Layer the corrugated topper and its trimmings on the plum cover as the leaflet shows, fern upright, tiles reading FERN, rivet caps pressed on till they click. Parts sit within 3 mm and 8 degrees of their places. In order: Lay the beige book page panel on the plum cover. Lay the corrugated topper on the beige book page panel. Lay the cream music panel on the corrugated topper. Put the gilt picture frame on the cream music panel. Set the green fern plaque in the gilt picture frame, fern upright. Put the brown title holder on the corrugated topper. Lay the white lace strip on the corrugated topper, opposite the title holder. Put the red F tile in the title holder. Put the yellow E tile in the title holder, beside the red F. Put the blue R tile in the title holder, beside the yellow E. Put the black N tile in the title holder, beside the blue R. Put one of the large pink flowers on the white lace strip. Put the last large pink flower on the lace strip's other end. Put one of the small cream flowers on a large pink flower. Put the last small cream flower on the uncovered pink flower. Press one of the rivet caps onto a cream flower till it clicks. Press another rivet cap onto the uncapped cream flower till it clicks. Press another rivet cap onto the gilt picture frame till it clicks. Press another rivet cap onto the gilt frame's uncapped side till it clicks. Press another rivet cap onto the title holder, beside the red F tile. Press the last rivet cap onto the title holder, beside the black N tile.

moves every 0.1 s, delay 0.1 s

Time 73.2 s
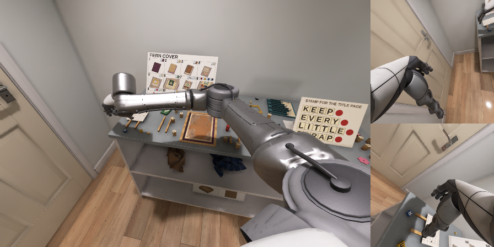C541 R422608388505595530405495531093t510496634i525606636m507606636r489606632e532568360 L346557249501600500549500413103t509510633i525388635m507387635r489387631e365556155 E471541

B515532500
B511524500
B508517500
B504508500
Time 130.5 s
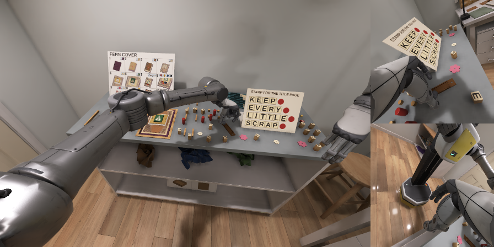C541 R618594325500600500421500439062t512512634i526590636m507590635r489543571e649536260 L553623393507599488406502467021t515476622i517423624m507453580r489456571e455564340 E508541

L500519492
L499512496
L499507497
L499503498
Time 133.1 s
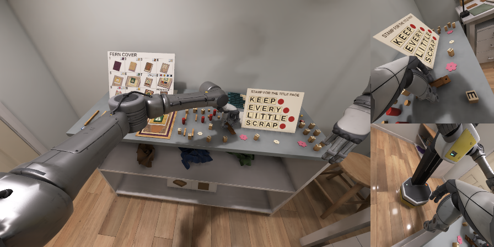C541 R618594325500600500421500439062t512512634i526590636m507590635r489543571e649536260 L554627391506599488406501466006t517465622i518433624m507453571r489455562e455566340 E508541

L499495499t500493498m500499498r500499499
hold
hold
L496487498
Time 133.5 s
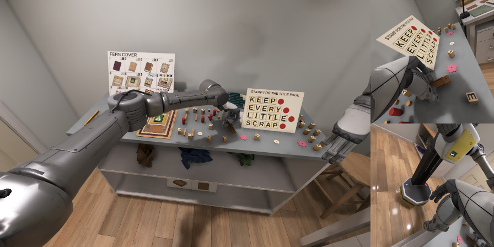C541 R618594325500600500421500439062t512512634i526590636m507590635r489543571e649536260 L554625391506599487406501466006t517465623i518433624m507452568r489454561e455565340 E508541

L489475498
L470474498500494499500
L450482497499488499500e443491503
L435491497499482498500e430494499
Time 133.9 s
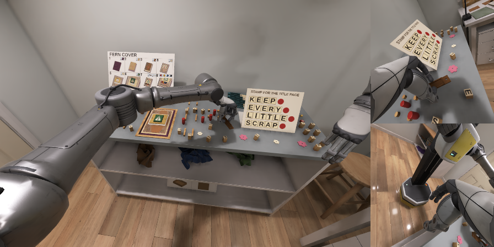C541 R618594325500600500421500439062t512512634i526590636m507590635r489543571e649536260 L543617390507599488409502458006t517465623i518433624m507452568r489454561e439561342 E508541

L431496496498477498500
L430500495498474498500
L430500495499472498500
L431501495499471498500
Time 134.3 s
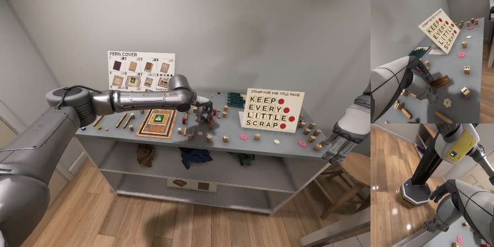C541 R618593325500600500421500439062t512512634i526590636m507590635r489543571e649536260 L515615389514599492430504429006t517465623i518433624m507452568r489454561e410561336 E508541

L430501495499471498500
L430501496499471498500
L430501496499472498500
L431501495500475499500e458501470
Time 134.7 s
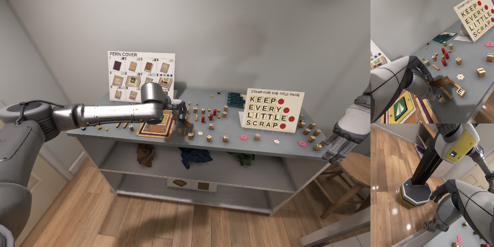C541 R618593326500600500421500439062t512512634i526590636m507590635r489543571e650536260 L490615388520598498461506408006t517465623i518433624m507452568r489454561e392565327 E508541

L433502495500478499500e462497470
L442507497500484499500e468498472
L454513498500491500500e477500478
L473517498499496501500
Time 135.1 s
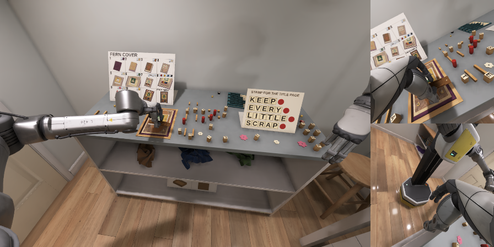C541 R618594326500600500421500439062t512512634i526590636m507590635r489543571e650536260 L465618386522598504487507401006t517465623i518433624m507452568r489454561e376566313 E508541

L488516499
L497510499
L499505499
hold
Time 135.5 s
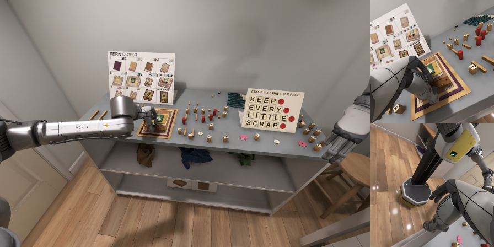C541 R618594326500600500421500439062t512512634i526590636m507590635r489543571e650536260 L460623386521598503489506401006t517465623i518433624m507452568r489454561e372567309 E508541

hold
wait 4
L500499499
L501499500
hold
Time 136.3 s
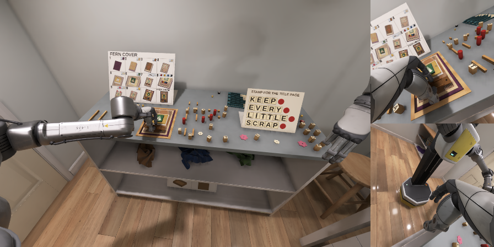C541 R618593326500600500421500439062t512512634i526590636m507590635r489543571e650536260 L460623386521598503489506401006t517465623i518433624m507452568r489454561e372567310 E508541

hold
hold
L499504499500499496500
L498508500499499493500
L498507500
